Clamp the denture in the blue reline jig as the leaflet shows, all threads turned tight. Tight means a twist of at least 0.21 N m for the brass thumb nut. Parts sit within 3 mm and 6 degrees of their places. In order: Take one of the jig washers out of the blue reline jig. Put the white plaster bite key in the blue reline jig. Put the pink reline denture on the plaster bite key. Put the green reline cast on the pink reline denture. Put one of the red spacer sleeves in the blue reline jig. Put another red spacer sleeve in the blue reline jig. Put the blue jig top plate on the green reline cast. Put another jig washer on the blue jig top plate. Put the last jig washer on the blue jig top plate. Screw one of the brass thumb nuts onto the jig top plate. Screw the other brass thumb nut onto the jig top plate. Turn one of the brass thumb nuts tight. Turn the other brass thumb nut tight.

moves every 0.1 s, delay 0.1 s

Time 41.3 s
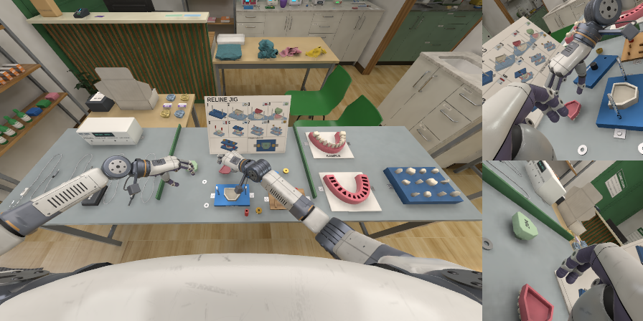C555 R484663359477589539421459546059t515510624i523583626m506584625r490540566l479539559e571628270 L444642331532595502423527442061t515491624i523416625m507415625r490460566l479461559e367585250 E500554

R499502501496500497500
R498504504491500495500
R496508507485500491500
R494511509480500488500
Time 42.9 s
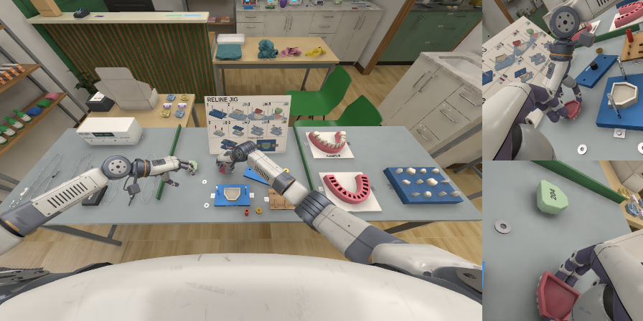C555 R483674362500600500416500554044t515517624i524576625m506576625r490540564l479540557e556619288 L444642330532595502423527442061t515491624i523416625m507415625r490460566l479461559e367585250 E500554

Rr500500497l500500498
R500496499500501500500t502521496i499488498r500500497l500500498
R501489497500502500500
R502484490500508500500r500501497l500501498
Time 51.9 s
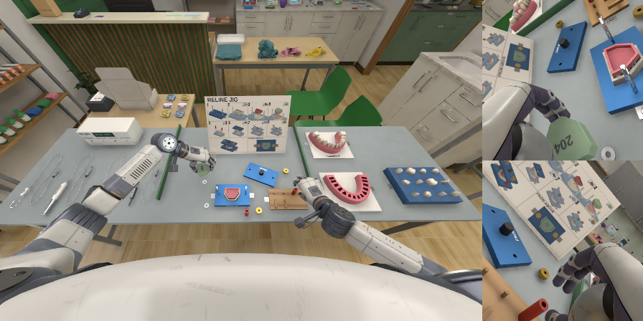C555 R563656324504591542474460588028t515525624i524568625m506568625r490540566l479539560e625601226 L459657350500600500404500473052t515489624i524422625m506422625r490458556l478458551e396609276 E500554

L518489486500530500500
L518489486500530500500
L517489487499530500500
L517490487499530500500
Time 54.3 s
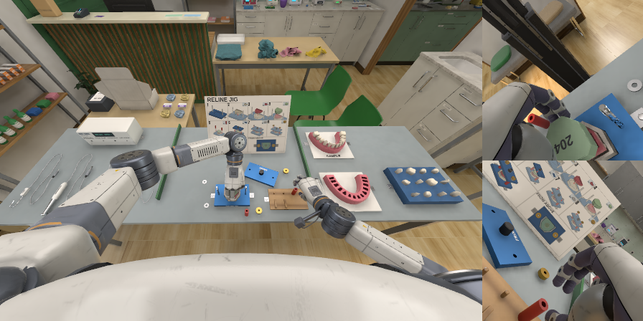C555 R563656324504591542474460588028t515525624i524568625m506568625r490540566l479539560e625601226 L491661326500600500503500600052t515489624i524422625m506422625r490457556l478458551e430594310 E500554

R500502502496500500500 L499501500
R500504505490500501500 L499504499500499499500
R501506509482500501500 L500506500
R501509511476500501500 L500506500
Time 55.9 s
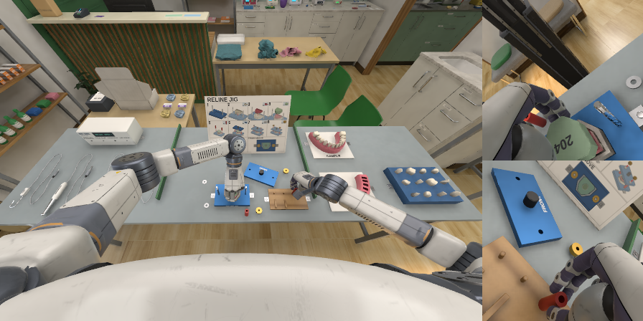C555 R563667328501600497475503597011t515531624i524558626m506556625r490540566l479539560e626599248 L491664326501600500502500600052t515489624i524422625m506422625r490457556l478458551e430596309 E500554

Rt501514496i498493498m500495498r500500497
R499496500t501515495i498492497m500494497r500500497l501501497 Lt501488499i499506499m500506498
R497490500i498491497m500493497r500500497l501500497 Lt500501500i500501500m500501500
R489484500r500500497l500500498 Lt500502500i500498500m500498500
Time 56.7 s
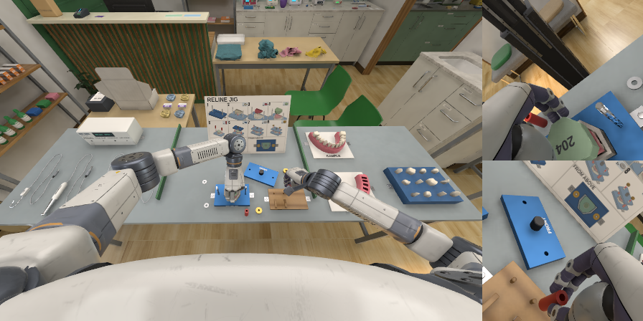C555 R551658328501600497475503597009t515533624i524557626m506556625r490540559l479540554e623603252 L491662326500600500502500600065t515495624i524415625m507415625r490458557l478459551e430596309 E500554

R451481499e469522526 L492474501499488499500t500498500i500499500m500499500r500501504l501502504
R451480499r499501499l500501498e466520528 L488476501499481498500l500501504
R451480499 L483483502499475497500r500500502l501500504
R451481499 L481490501499472497500t500488500i500513500m500512500r500500504l500500503e460499485
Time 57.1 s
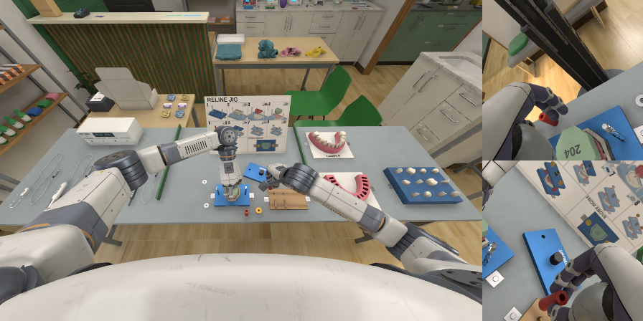C555 R531650328501600496475504597009t515533624i524557626m506556625r490541557l478541552e609613262 L487653326502600500482501598067t515494624i524413625m507412625r490460562l478461557e422593308 E500554

R452481499499499501500r500501499 L480493501499471497500r500500504
R457485499 L481495502499471497500t500489500i500512500m500512500
R466491499 L481496502498471497500t500490500i500505500m500507500
R476499499 L482496501499471497500t500492500i500505500m500505500
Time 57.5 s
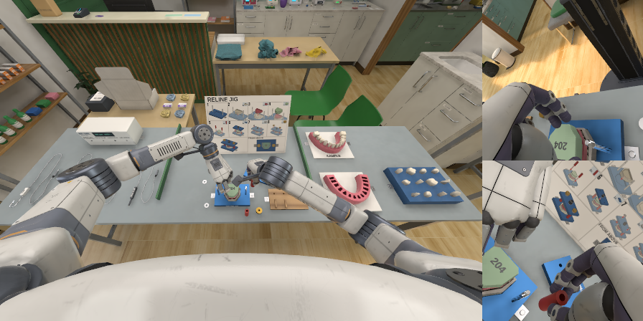C555 R512642328500600495474505596009t515533624i524557626m506556625r490542556l478541551e593619273 L479650327506600500443504582041t515482625i524427625m507426626r490460566l478461559e406593301 E500554

R487506500 L482496501499471497500t500497500i500505500m500505500
R495508500 L481496501499471497500i500501500m500501500
R499505499 L481496501499471497500t501494499i500503500m500504499r500500499l501500499
L481496501500471497500t500499500i500501500m500501500r500499500l501500500e469490470
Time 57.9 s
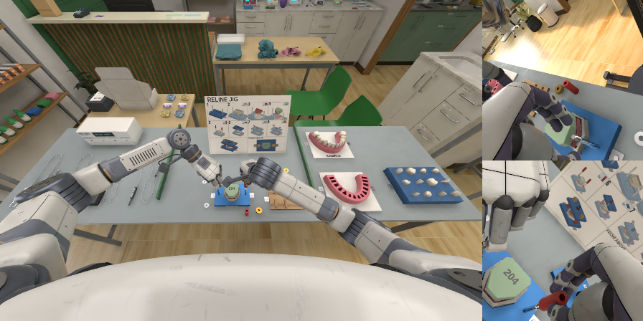C555 R507644328500600495474505596009t515533624i524557626m506556625r490542556l478541551e586621275 L471648328510599502414508551031t515477625i524431625m507430626r490460566l478461559e391593289 E500554

L481496501501472497500t501492498i499504499m500505498r500500499l500499499
L481496501502471497500t500501500i500499500m500499500r500500501l500500501
L482496501502471498500i500499500m500499500
L482496500502471498500m500498501
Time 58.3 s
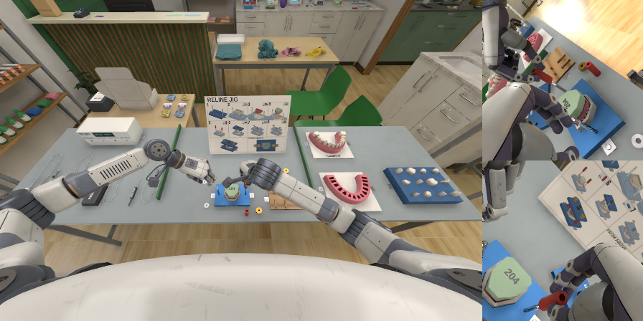C555 R507645327500600495474505596009t515533624i524557626m506556625r490542556l478541551e586622275 L465647329512599507402511517023t516471623i523433625m507434624r490460566l479461559e379589276 E500554

L482496501503471498500
L482497501503472498500
L482496501502471498500
L482496500502471498500
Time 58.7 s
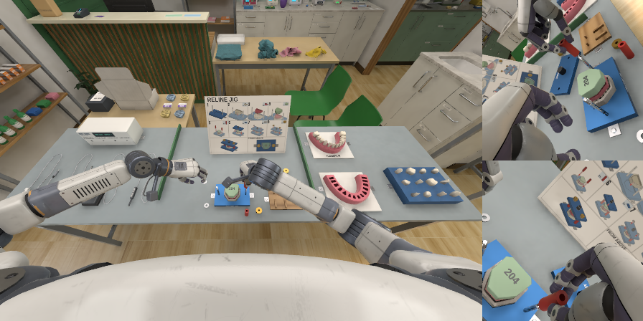C555 R507645327500600495474505596009t515533624i524557626m506556625r490542556l478541551e586622275 L456645329510598516405514471028t515475624i524432625m507432625r490460566l479461560e370583265 E500554

L483496500502471498500
L483496501502472498500
L484496502503473498500
L486496502503476499500
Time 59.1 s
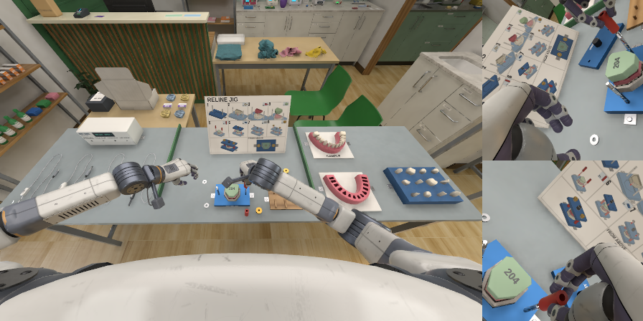C555 R507645327500600495474505596009t515533624i524557626m506556625r490542556l478541551e586622275 L448643330505597522425518436028t515475624i524432625m507432625r490460566l479461560e366580255 E500554

L490497501502482499500
L494498501501490499500
L497500501500496500500
hold
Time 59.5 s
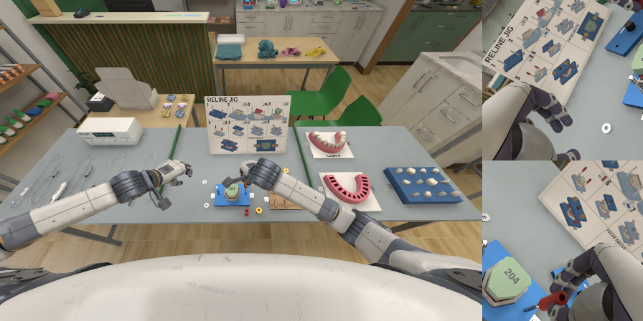C555 R507645327500600495474505596009t515533624i524557626m506556625r490542556l478541551e586622275 L444642330501597525441521422028t515475624i524432625m507432625r490460566l479461560e366582249 E500554

hold
hold
R501501500502500500500
R501502499504500500500
R501503499i499492497m499493496r500501499
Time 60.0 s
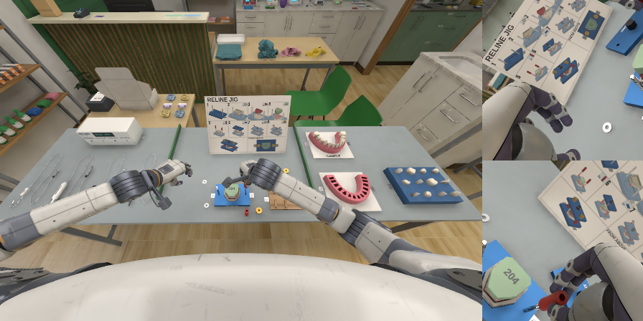C555 R507645328500600496474504596009t515533624i524557626m506556625r490542556l478541551e586622274 L444642330501597525441520422028t515475624i524432625m507432625r490460566l479461560e366582249 E500554

R500503499
R500504500
R500505500
R500505500
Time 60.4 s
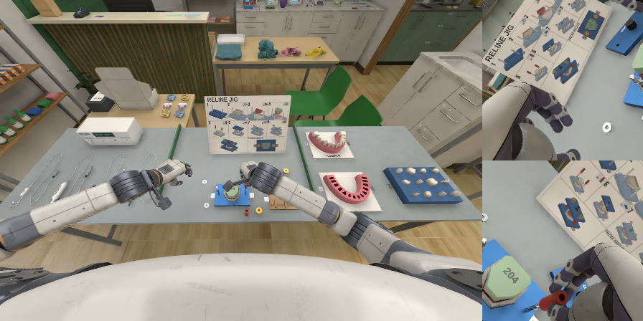C555 R507646327500600499474501597008t515533624i524557625m506556625r490543556l478541551e587622273 L444642330501597525441520422028t515475624i524432625m507432625r490460566l479461560e366582249 E500554

R500506499500500500500t501517494m500493497
Ri498492497
hold
hold
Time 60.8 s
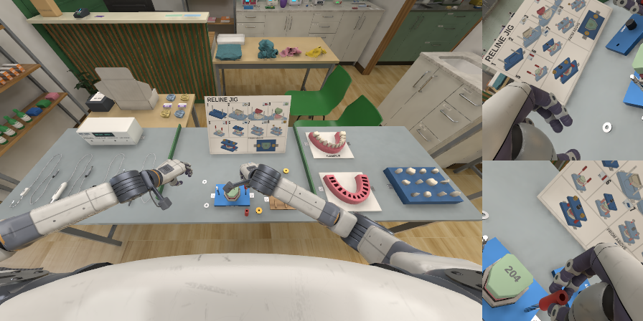C555 R507648327500600499474501597008t515534624i524557625m506556625r490543556l478541551e587622272 L444642330501597525441520422028t515475624i524432625m507432625r490460566l479461560e366582249 E500554

R500506500
R500512500
R500518500
R500521500e503502495
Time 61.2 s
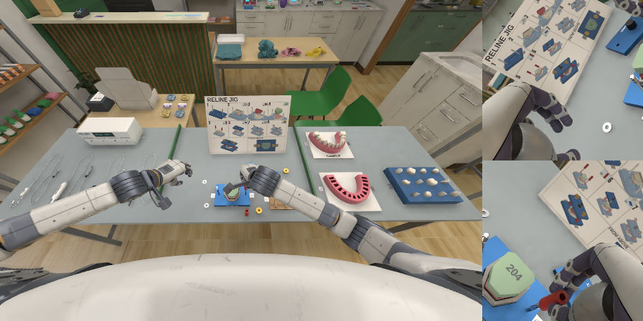C555 R507650327500600499474501597008t515534624i524557625m506556625r490543556l478541551e588623271 L444642330501597525441520422028t515475624i524432625m507432625r490460566l479461560e366582249 E500554

R500523500e503502494
R500522500e502502493 L501500500
R501520500e501502493 L506502498500499499500
R501517501e501502495 L513504494500498497500
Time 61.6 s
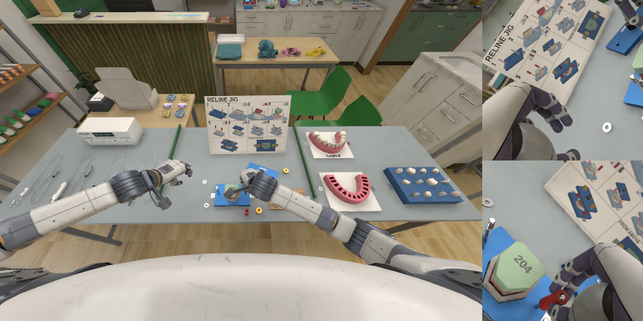C555 R507659327500600499474501596008t515534624i524557625m506556625r490543556l478541551e588624269 L444642330501597525441520422028t515475624i524432625m507432625r490460566l479461560e366582250 E500554

R500512501 L524506489501497495500
R500508500t501512496i498493498m500494497 L533509485501495494500
Rt500504499i499498499m500498499 L540512481500494493500
Rt500499500i500501500m500501500 L544512480500494492500
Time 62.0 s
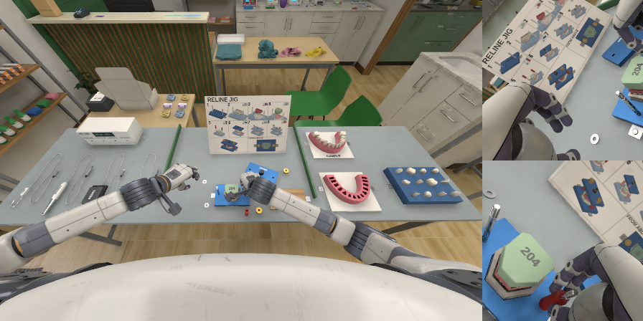C555 R507665327500600499474501597008t515534624i524557626m506556625r490543556l478541551e588624267 L454645326506597525446524419028t515475624i524432625m507432625r490460566l479461560e370592248 E500554

Rt500497500i500503500m500503500 L546512479500493491500
R500498500t500496500i500505500m500505500 L546512479500493491500e537544481
R500492500t500492500i500510500m500511500r500498504l500500503 L546513479500493491500e540540478
R500483501t500495500i500508500m500509500r500499503l500499503 L546513479500493491500e543537474
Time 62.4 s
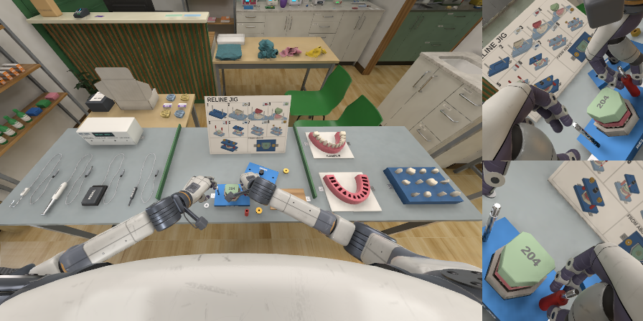C555 R507665327500600499474501597015t515530624i524561626m506559625r490543556l478541551e588624267 L473650317515595526458530414028t515475624i524432625m507432625r490460566l479461560e384611241 E500554

R500472500t500498500i500504500m500505500r500498506l501498506 L546513478500493491500
R501465500t500496500i500504500m500505500l500499504 L545513478500494492500
R502470502500496499500t500485500i500516500m500516500l500500503 L541512480501494493500
R502482504500490498500t500473500i499527500m500527500r500500502l500500502 L536510483501495493500
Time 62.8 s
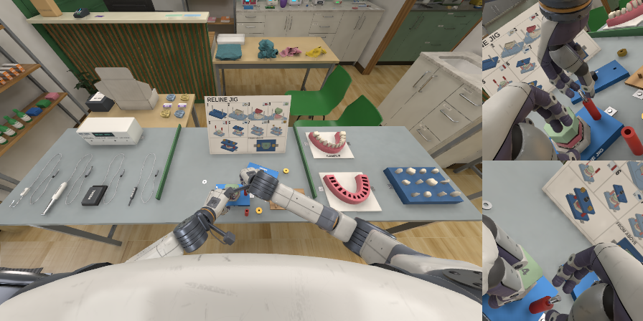C555 R507656327500600499474501597028t515525624i524568626m506568625r490541561l479540556e588623270 L490654309524593527470534411028t515475624i524432625m507432625r490460566l479461560e403625228 E500554

R505494506500482496500t500470499i499530499m500530500r500500502 L526507488500497495500
R506501508500475495500t500479499r500500502 L517505493500498497500
R508504510500471494500r500500502l501500501 L508503497500499498500
R508505511500471494500r500500502
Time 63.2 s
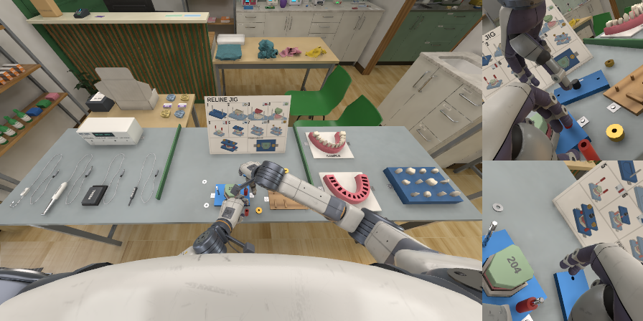C555 R509650330505600500452503588094t515493624i523602625m506601625r490540564l478540558e593618275 L504658303530591530479537410028t515475624i524432625m507432625r490460566l479461560e415629219 E500554

R507504510500471495500
R508505510499470495500
R509505509500470494500
R508504510500471494500
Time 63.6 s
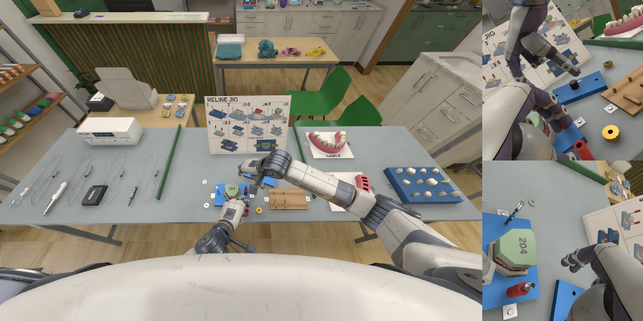C555 R513652334513599503420509559096t515490624i523603625m506604625r490540566l479540559e600609282 L505658302530590530479537409028t515475624i524432625m507432625r490460566l479461560e416629218 E500554

R508504509500471494500
R508505509500470494500
R509505509502470495500
R509504509503470496500
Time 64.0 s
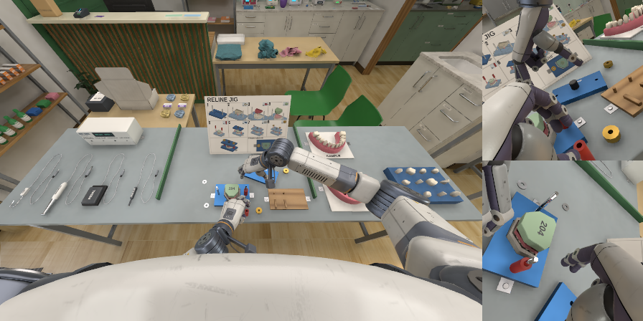C555 R516653337519598510405516526096t515490624i523603625m506604625r490540566l479540559e601602289 L505658302530590530479537409028t515475624i524432625m507432625r490460566l479461560e416629218 E500554

R509505508504470497500
R509505509505470498500
R510505509506470498500
R510505509506471498500
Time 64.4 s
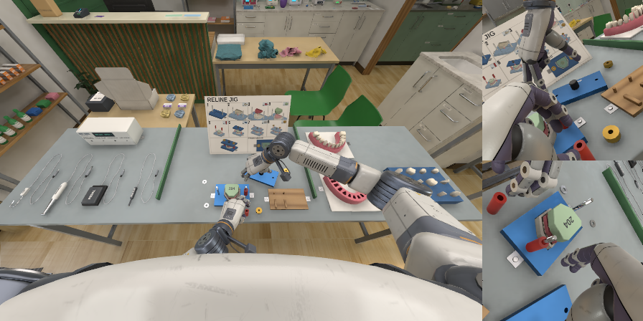C555 R520656342516596524405521479096t515490624i523603625m506604625r490540566l479540559e601597292 L505658302530590530479537409028t515475624i524432625m507432625r490460566l479461560e416629218 E500554

R510505508506471498500
R510505508505470498500
R510504509505470498500
R510504510506471498500
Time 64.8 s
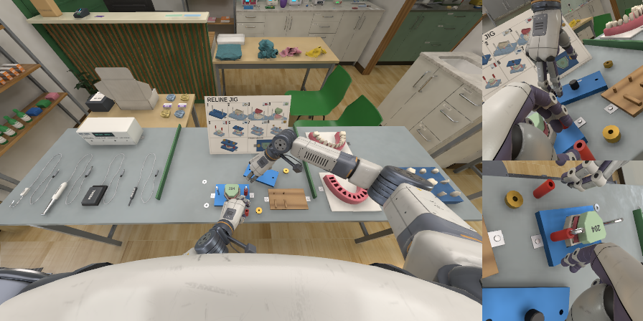C555 R524658346506593537422527444096t515490624i523603625m506604625r490540566l479540559e601595295 L505658302530590530479537409028t515475624i524432625m507432625r490460566l479461560e416629218 E500554

R510505509506472498500e497492508
R509506508505475498500
R506509506503483498500
R503511503501491499500
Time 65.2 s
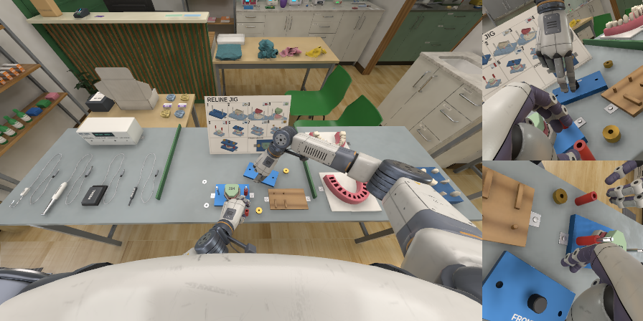C555 R528659350492590544450534420096t515490624i523603625m506604625r490540566l479540559e599592298 L505658302530590530479537409028t515475624i524432625m507432625r490460566l479461560e416629218 E500554

R501508501
hold
R500500500501500500500
hold
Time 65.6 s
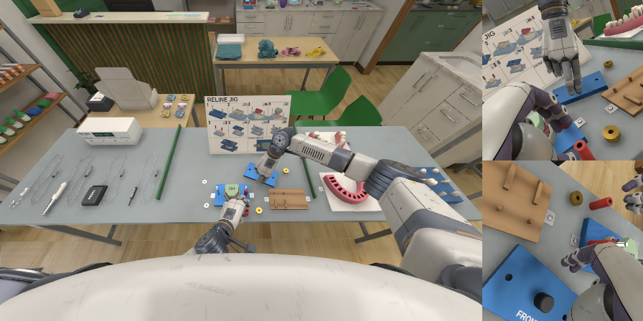C555 R529663351489589544457535417096t515490624i523603625m506604625r490540566l479540559e598593298 L505658302530590530479537409028t515475624i524432625m507432625r490460566l479461560e416629218 E500554

hold
L501501502496500503500e503503510
L503503504492499507500
L506506506487499512500
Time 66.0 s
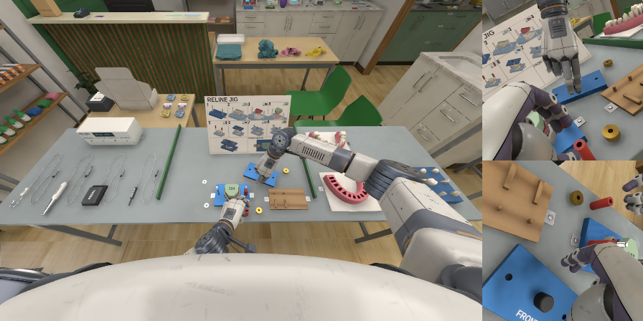C555 R529663351489589544457536417096t515490624i523603625m506604625r490540566l479540559e598593298 L505659303529591528479535409028t515475624i524432625m507432625r490460566l479461560e416630220 E500554

L507510507483500516500
L507513507481501517500e533512538
L507515506483501516500t500495500i500504500m500505500e532508534
L504516504489500511500
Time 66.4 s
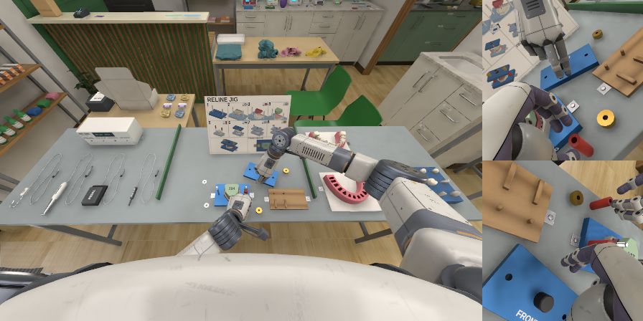C555 R529663351489589544457536417096t515490624i523603625m506604625r490540566l479540559e598593298 L506662304512599511475514404028t515475624i524432625m507432625r490460566l479461560e427635232 E500554

L502514502495500505500i500504500m500505500
L500509500t500497500i500504500m500505500
Lt500497500i500504500m500505500
Lt500497500i500504500m500505500
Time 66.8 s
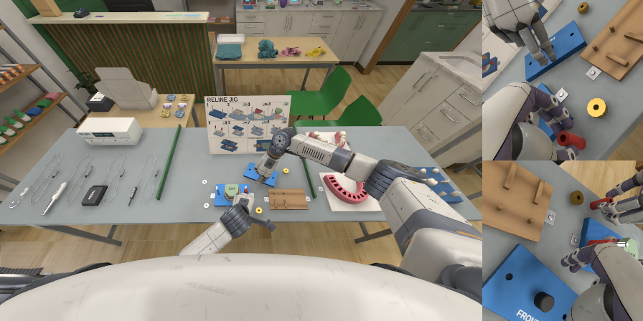C555 R529663351489589544457536417096t515490624i523603625m506604625r490540566l479540559e598593298 L507669305499600497474497404017t515470624i524437625m507438625r490460566l479461560e433636237 E500554

Lt500499500i500504500m500503500
Lt499501500i500504500m500500499
Li500505500
Lt500499500i500501500m500501500
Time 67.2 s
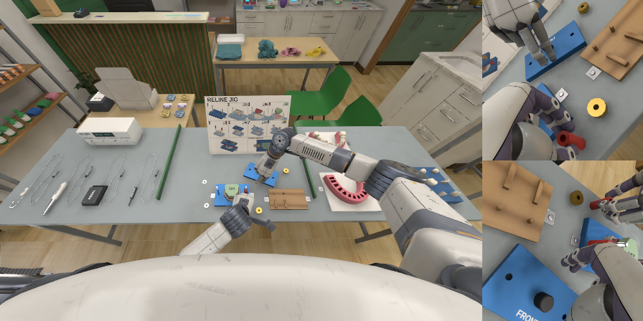C555 R529663351489589544457536417096t515490624i523603625m506604625r490540566l479540559e598593298 L507669305499600497474497404013t515469625i524441625m507441626r490460566l479461560e433636237 E500554

Lt501490498i499502499m499505499r500500499l500500499
Lt502485496i499504498m499507498r500500497l501500497
L500497500t501488497m500506498
L500490500t501488496i499505498m500507497r500500497l501500497
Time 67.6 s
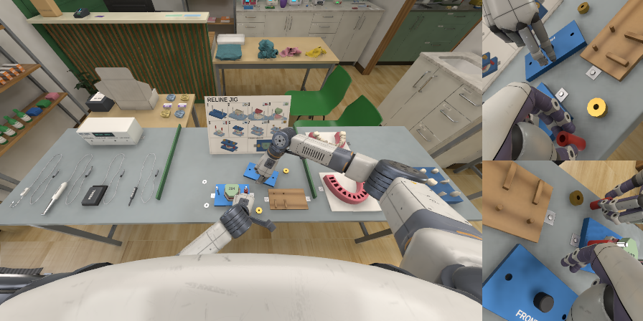C555 R529663351489589544457536417096t515490624i523603625m506604625r490540566l479540559e598593298 L507669305499600497474497404010t515467624i523443625m506441625r490460565l479461559e433636237 E500554

L496480503t501486495i499506497m500508496r500500497l501500497
L491471507i499506498r500500497e497500513
L483467512r500500497l500500498e489498522
L475469518t501485495m499509496r500500497l500500498e485496523
